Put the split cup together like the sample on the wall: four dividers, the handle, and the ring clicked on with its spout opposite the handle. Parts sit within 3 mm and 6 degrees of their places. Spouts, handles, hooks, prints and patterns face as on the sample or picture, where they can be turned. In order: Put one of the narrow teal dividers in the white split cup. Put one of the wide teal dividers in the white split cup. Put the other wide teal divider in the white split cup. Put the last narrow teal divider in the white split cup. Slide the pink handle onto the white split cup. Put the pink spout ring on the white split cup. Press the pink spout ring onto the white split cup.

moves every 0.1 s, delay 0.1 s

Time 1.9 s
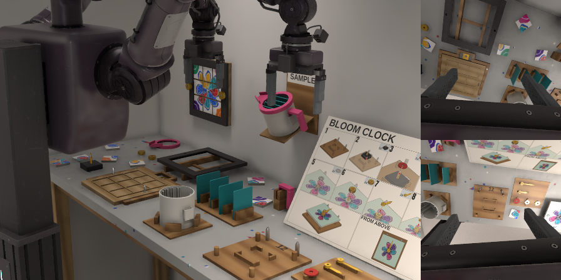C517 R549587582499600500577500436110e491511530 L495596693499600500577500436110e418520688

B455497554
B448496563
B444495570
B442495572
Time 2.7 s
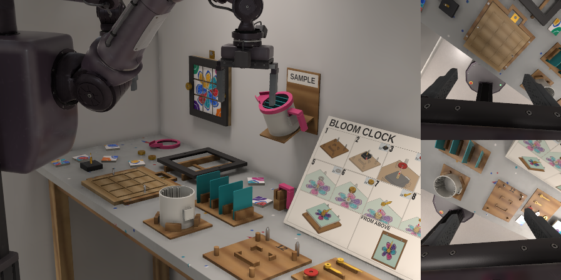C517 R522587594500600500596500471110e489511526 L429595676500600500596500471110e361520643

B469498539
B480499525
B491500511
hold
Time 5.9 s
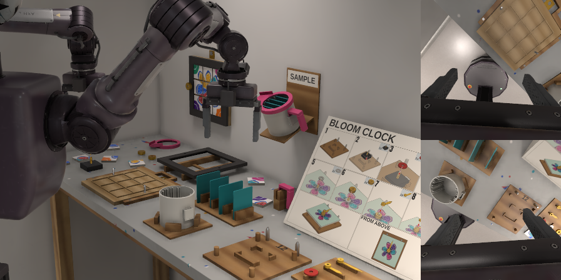C517 R518612601500600500594500466091e494533529 L417615670500600500598500479110e352540631

R512540533500525500460
R513542535501527499460
R512540534501527499460
R510536530501524499469
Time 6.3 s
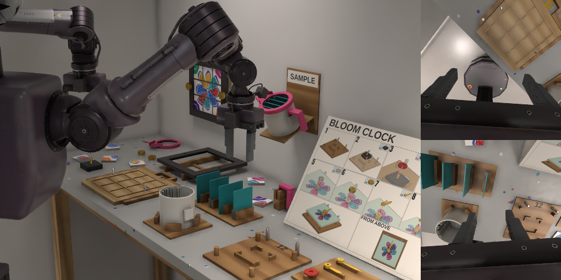C517 R524631616500600499574500433034e505542545 L417616670500600500598500479110e352540631

R507526522501518499500
R504515513501511500500
R501506506501505500500
hold
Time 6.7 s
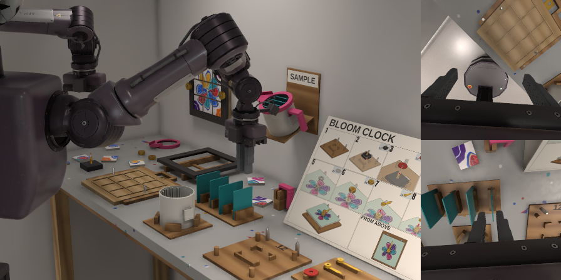C517 R527639623500600500560500420017e508546553 L417615670500600500598500478110e351540631

hold
hold
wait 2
R498498499
hold
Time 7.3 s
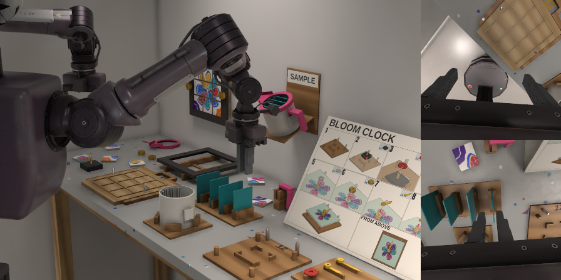C517 R527639623500600500560500420017e508546553 L417615670500600500598500479110e352540631

R498498498
hold
hold
hold
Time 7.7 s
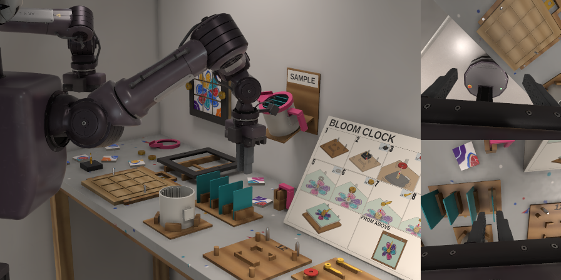C517 R526639623500600500560500420017e508546552 L417615670500600500598500479110e352540631

R498508497
R497517495e503505503
R497524494
R497526495500499499500
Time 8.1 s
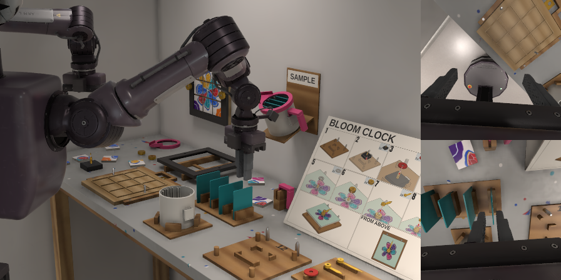C517 R526646621500600500560500420017e509548552 L417615670500600500598500479110e352540631

R498523497
R499516499500500500483
R499508499
hold
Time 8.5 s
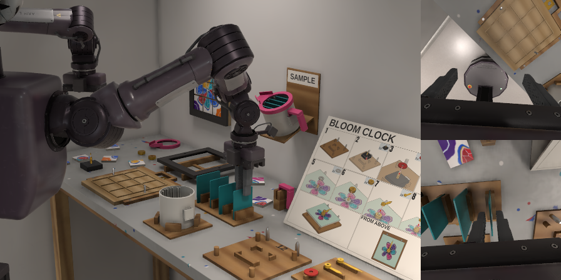C517 R526654621500600500561500420013e511551554 L417615670500600500598500479110e351540631

hold
hold
hold
R499497499
R499489499
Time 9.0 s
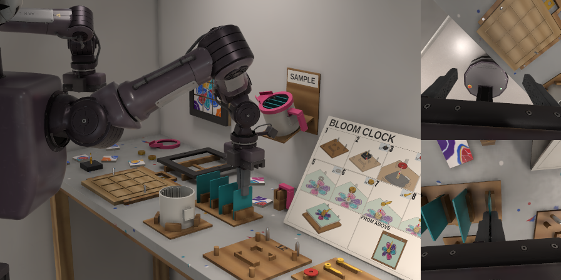C517 R526654621500600500561500420001e511551554 L417615670500600500598500479110e351540631

R498478499
R495464498500497500500
R491454497501493500500
R481453493500483500500e484477489
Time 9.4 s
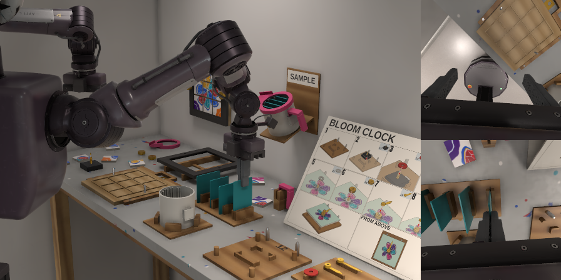C517 R525642621500600500563500422001e508546550 L417616670500600500598500478110e351540631

R470459490500472500500e482476488
R462471489500465500500
R459483488500462500500
R459492487499461500500
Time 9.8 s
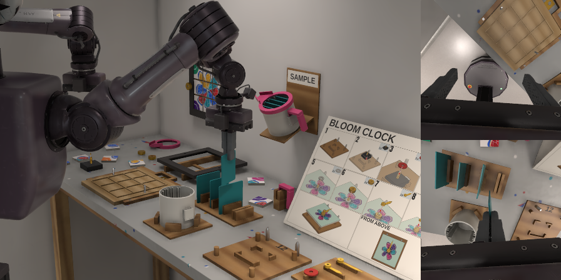C517 R511627617500600501590500457001e502538542 L417615670500600500598500479110e352540631

R460497488499461500500
R461500489500463501500
R463500489500466501500
R466501490500469500500
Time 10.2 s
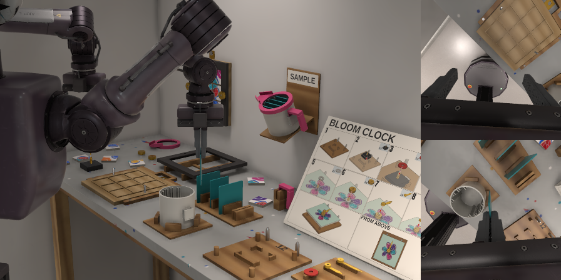C517 R495626612500600500599500513001e499536538 L417616670500600500598500478110e352540631

R469503491500471500500e503503501
R473504492500475500500e506506503
R478505493500479500500
R485507495500486501500
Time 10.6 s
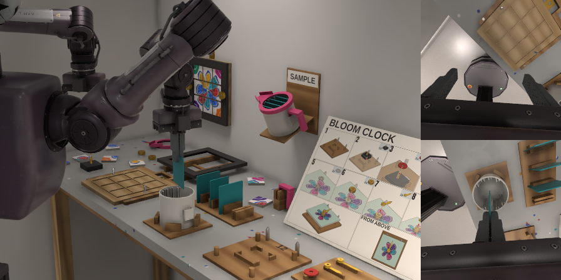C517 R482628609500600500586500552001e500537538 L417615670500600500598500479110e352540631

R491508497500492501500
R495505498
hold
hold
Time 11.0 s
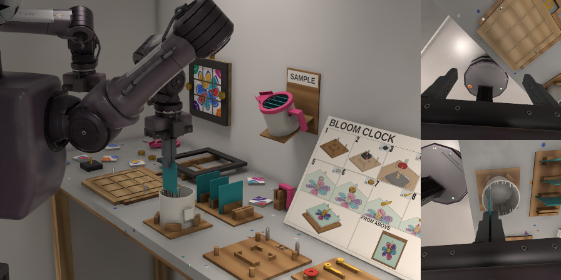C517 R479630608499600500579501561001e501538538 L417616670500600500598500479110e352540631

R497500501500501500500
R495502502
R496503501500501499500
R498503500
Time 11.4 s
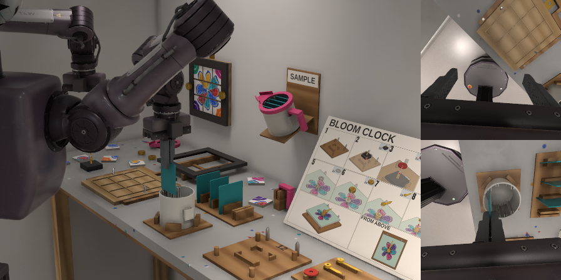C517 R478631609500600500580500560001e501537540 L417615670500600500598500479110e352540631

R499503499
R499504499
R499505499
R499506499
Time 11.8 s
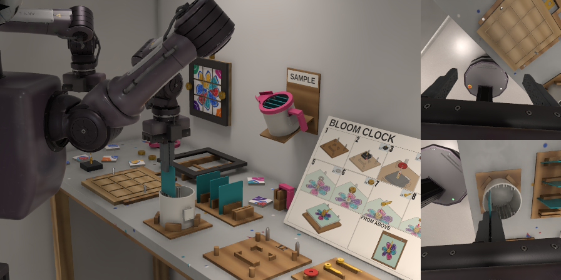C517 R478634609500600500580500560001e501538541 L417615670500600500598500479110e352540631

hold
hold
hold
R499508499
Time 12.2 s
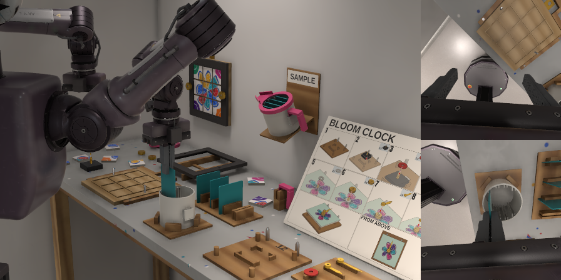C517 R478635609500600500580500560001e502538542 L417615670500600500598500479110e352540631

R499517499
R499524499
R499528499
R499529499
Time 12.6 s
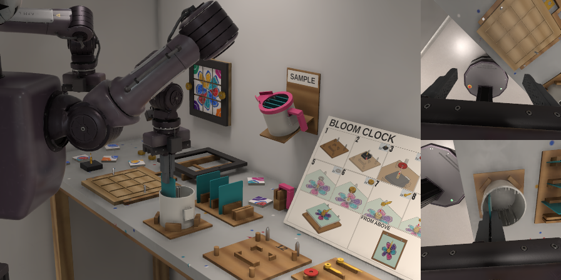C517 R478644609500600500580500560001e504541547 L417615670500600500598500479110e352540631

R499526498
R499520498
R499514498500500500510
R499507499500500500507
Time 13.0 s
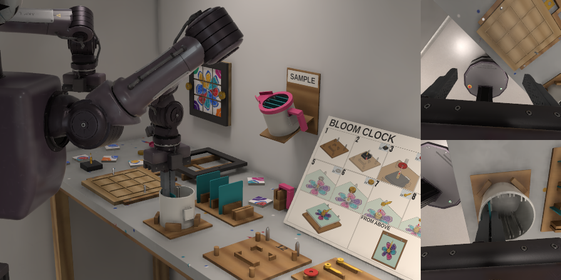C517 R478652609500600500580500560001e506543552 L417616670500600500598500479110e352540631

hold
hold
hold
R499500499
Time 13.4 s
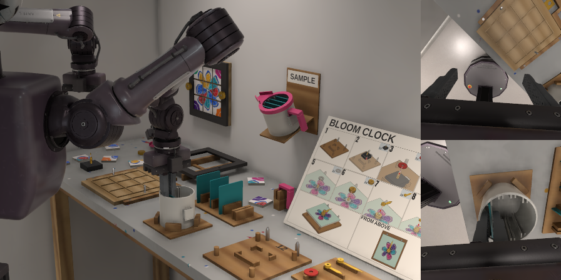C517 R478653609500600500580500560006e506543552 L417615670500600500598500479110e352540631

R499497499
R499486499
R499474499
R502472501500504500500
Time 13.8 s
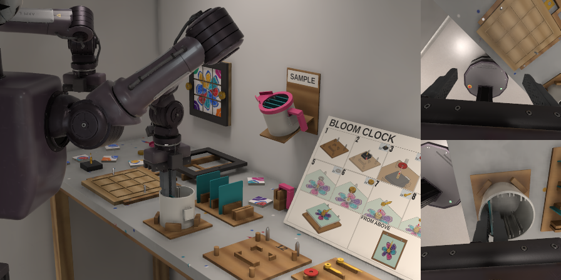C517 R478647609500600500580500560006e505542549 L417615670500600500598500479110e352540631

R507478503500509500511
R516484509500519500500
R525488514500529500500
R531491517500535500500e500499507
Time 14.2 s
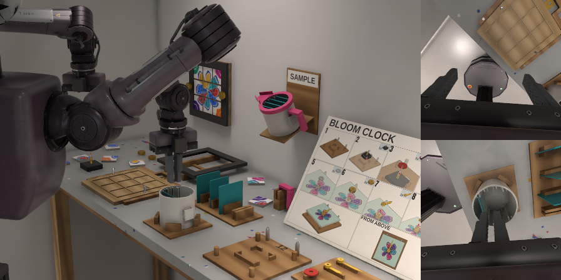C517 R485640613500600500594500535017e505541546 L417615670500600500598500479110e352540631

R532493518500538500500
R533495518500539499500
R533499518500539499500
R534503518500539500500
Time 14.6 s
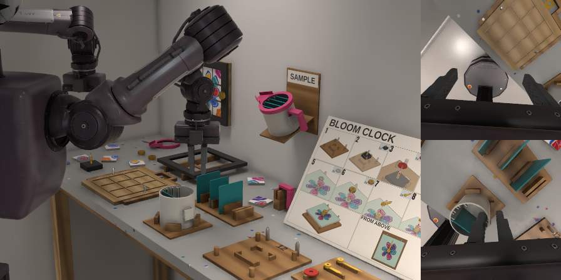C517 R500638621500600500597500477017e506543550 L417615670500600500598500479110e352540631

R534507518500538500500
R532510517500536499500
R528511515501533499500
R519508510501524499500
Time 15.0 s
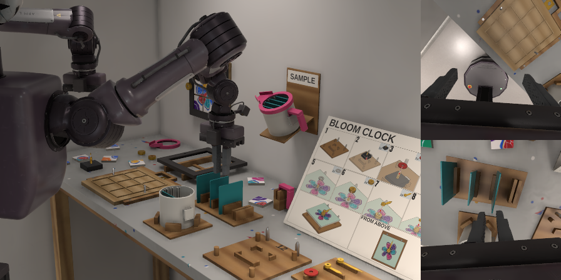C517 R515643629500600500571500430017e508547558 L417616670500600500598500478110e352540631

R511505506500515499500
R505502503500507499500
hold
hold
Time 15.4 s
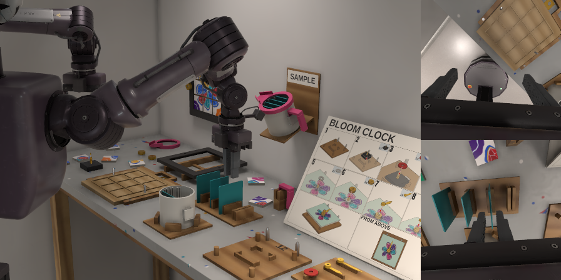C517 R518644631500600500560499420017e509548561 L417615670500600500598500479110e351540631

hold
R498504498
R498509499501500500500
R499513499
R499515499
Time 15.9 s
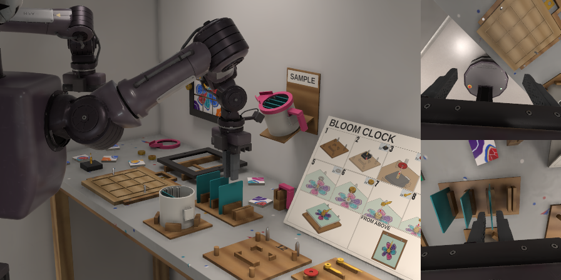C517 R518647631500600500561500420017e510550561 L417615670500600500598500479110e351540631

R499514499
R498511499500500500483
hold
R499501499
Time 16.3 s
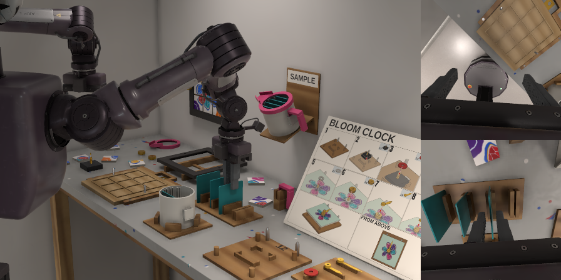C517 R518653631500600500560500420017e511552562 L417616670500600500598500478110e351540631

R499499499
hold
hold
hold
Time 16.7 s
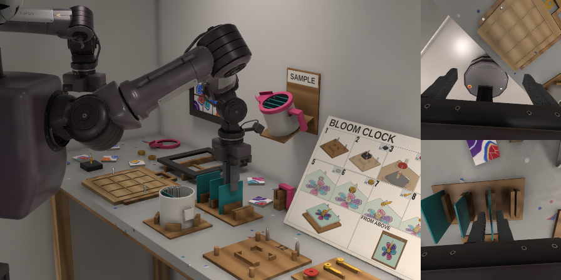C517 R518654631500600500561500420010e511552562 L417615670500600500598500479110e351540631

hold
R499497499
R499489499
R498478499500499500500
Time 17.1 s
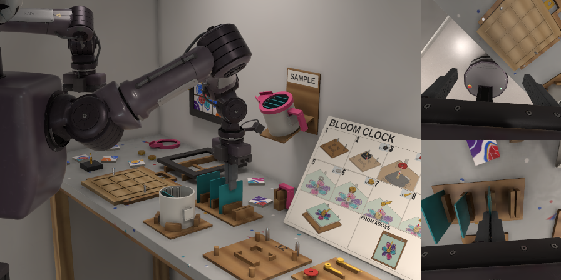C517 R518652631500600500561500420001e510551561 L417616670500600500598500479110e351540631

R495461497500496500500
R491448495501491500500e487477489
R481450489500478500500
R471459483500466500500
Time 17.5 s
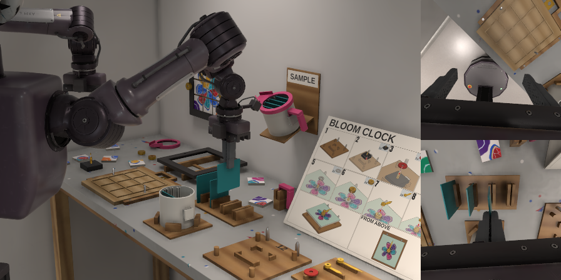C517 R514633629500600501574501432001e506543555 L417615670500600500598500478110e351540631

R465474480500459500500
R463487479499456500500
R464496480499456500500
R465500481499458500500
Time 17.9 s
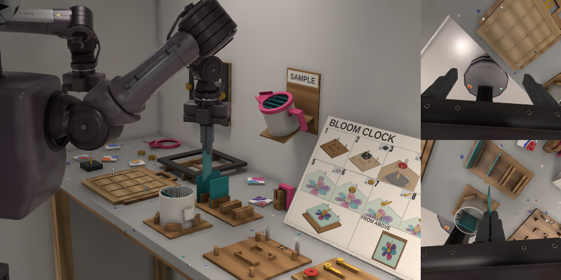C517 R499626621500600501600500490001e502538546 L417615670500600500598500479110e352540631

R467502482499461500500
R470502483500464500500
R474504485500469500500
R478506487500474500500e497497497
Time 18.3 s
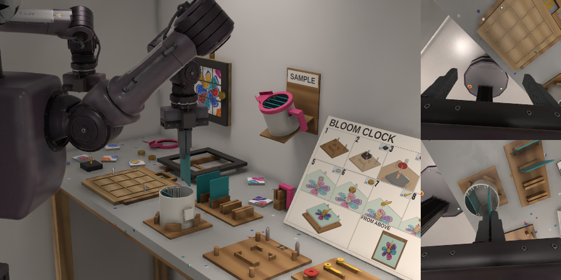C517 R486627614500600500590500543001e501537542 L417615670500600500598500479110e352540631

R484508491500482501500
R490509494500489501500
R495506497
hold
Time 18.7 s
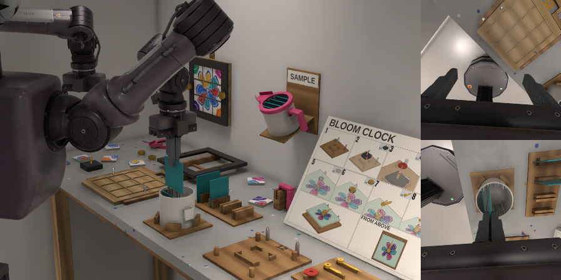C517 R481631611500600500580500560001e501537541 L417616670500600500598500479110e352540631

hold
hold
R499501500
R499503500
R499504499
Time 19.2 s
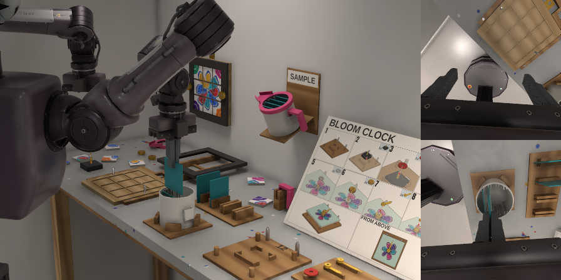C517 R481632611499600500580500560001e501538542 L417615670500600500598500479110e352540631

R499505499
R499505499
R499505499
hold
